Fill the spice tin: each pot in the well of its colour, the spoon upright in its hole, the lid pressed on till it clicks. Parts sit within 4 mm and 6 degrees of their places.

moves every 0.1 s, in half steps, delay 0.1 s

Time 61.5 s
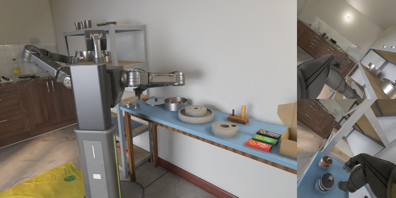C516 R469609658489596527461471587033t513516604i520562606m505562605r492534555l482533550e544560584 L342528679519515597598506479080t513510603i518411604m503411605r489410602l476412586e305508580

R485528500
hold
R495508496500498500500
R497504497
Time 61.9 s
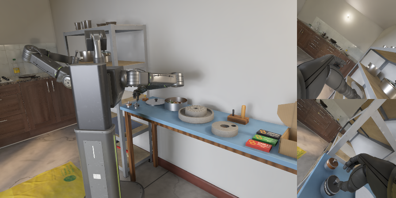C516 R466614658486595527453470583033t513516604i520562606m505562605r492534555l482533550e543562586 L342528679520515597598506479080t513510603i518411604m503411605r489410602l476412586e305508580

hold
hold
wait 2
R497514497t500505500i500494500m500495500
R497526497
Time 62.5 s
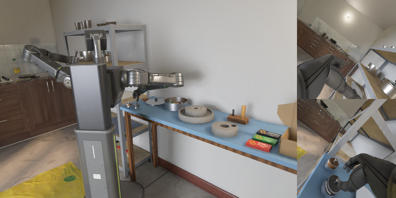C516 R466614658486595526453470583033t513517604i520562606m505562605r492534555l482533550e543562586 L342528679520515597598506479080t513510603i518411604m503411605r489410602l476412586e305508580

R497540497i500494500m500495500
R499544497t500504500i500494500m500494500
R499538497t500504500i500494500m500495500
R499528497t500504500i500494500m500494500e497510501
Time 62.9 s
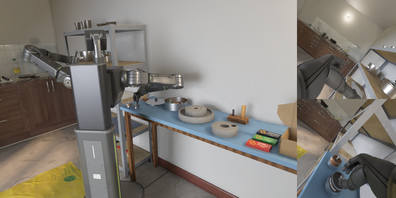C516 R465620658485595526453470583020t513522604i520554606m505555606r492534555l482533550e542565586 L342528679520515597598506479080t513510603i518411604m503411605r489410602l476412586e305508580

Rt500504500i500493500m500494500e499500502
R498510499500500500500t500503501i500493500m500494500
Rt500502500i500493499m500499499
Rt500502501i499498499m500500499
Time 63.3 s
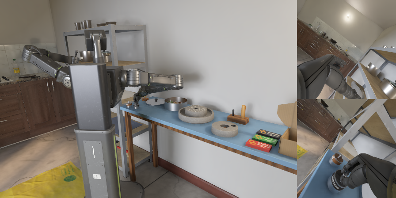C516 R465621658485595526453470583007t513530604i521546606m505551606r492534555l482533550e542566586 L341528679520515597598506479080t513510603i518411604m503411605r489410602l476412586e305508580

Rt499500500i499496499m500495498
Rt500504499i498495499m500492498r500500499l500500499
Rt501507497i498492497m499490496r500500497l500500498
Rm499491496
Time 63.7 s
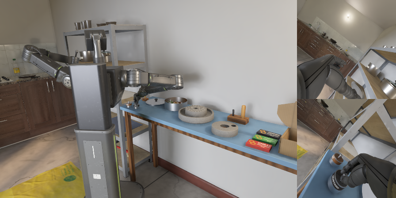C516 R465622658485595526453470583005t513531604i520546606m506551606r492534555l482533550e542566586 L342528679520515597598506479080t513510603i518411604m503411605r489410602l476412586e305508580

R499504497t501508497m499491496l501500498
R499498497r500500498l501500498
R504484499502502501500
R515466500502506501500i499495499r500500498l500500498
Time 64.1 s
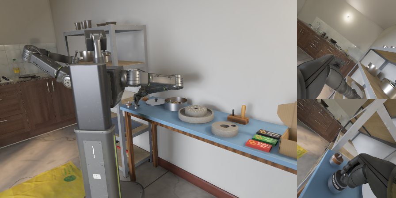C516 R466622658485595526453470583004t513531603i520544605m505549606r492534552l483533547e542566586 L342528679520515597598506479080t513510603i518411604m503411605r489410602l476412586e305508580

R541444502502516501500t500505499i499497499m500494498r499500498l500500498
R568430502500524500500t499506499m500496499r499500498
R591422503500534500500r500501498l500501499
R603420505500540500500t500508498m500495498l500501499
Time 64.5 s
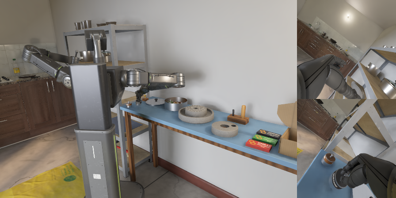C516 R473613659487595528461469587003t513530604i520543605m505548606r491534550l482533545e544562582 L342528679520515597598506479080t513510603i518411604m503411605r489410602l476412586e305508580

R613428506502542501500t500509497i499497499m500494497l500501499
R622440507502542501500r500501499l500501499
R628456506503540499500t500509497i499496499m500493497
R634468508501538498500r499501499l500501499
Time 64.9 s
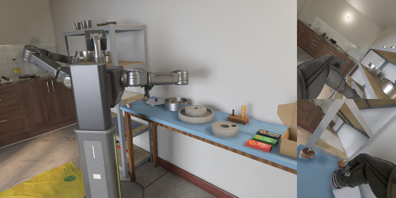C516 R492602660493595531481469593002t513531604i520543605m505548606r492535548l482535544e548556571 L342528679520515597598506479080t513510603i518411604m503411605r489410602l476412586e305508580

R636478509501536498500r499501499
R637486509501534498500
R638492507503532499500
R638498507503528499500
